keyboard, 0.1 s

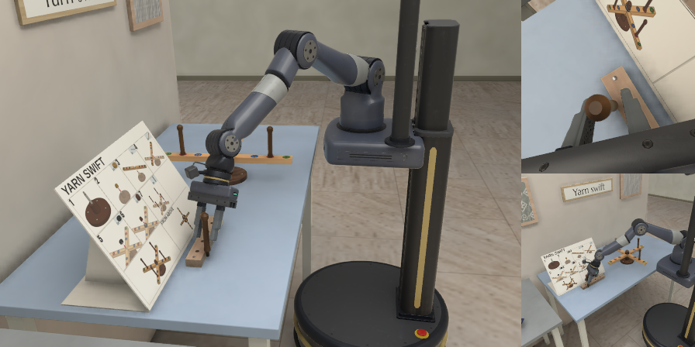R -154 604 1055, -22 86 -47, -91 0 42, 34. Base. Camera 670, -1 39 92, 100 4 0

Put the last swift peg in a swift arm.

> x26
